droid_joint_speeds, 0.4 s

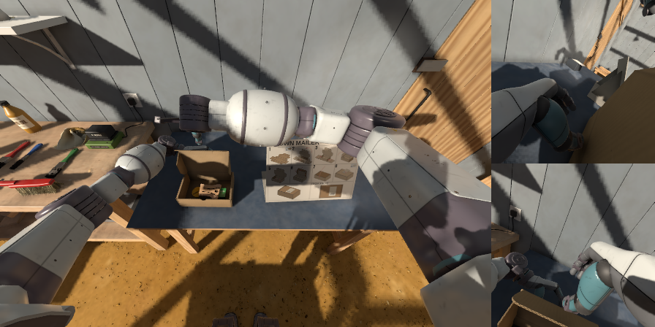R joints 90 17 -85 109 29 -88 93, 671 179 1099, 21 16 -96, 98 -2 21, 52, tips 21 22 153, 30 94 155, 6 95 155. L joints 60 35 -56 53 128 -75 -30, 701 176 858, -60 -62 -51, -72 69 0, 56, tips 22 -20 153, 30 -96 155, 6 -96 155. Torso joints 541. Base. Head 0 49. Camera 142 0 1517, 66 0 -75, 0 -100 0

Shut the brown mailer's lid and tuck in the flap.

[-0.09, 0.01, -0.11, 0.22, -0.20, -0.13, 0.17, 0.56, 0.000, 0.000, 0.000, 0.000, 0.000, 0.000, 0.000, 0.000, 0.000, 0.00, 0.00, 0.00, 0.00, 0.00, 0.00, 0.00, 0.53, 0.000, 0.000, 0.000, 0.000, 0.000, 0.000, 0.000, 0.000, 0.000, 0.000, 0.000, 0.000, 0.000, 0.00, 0.00]
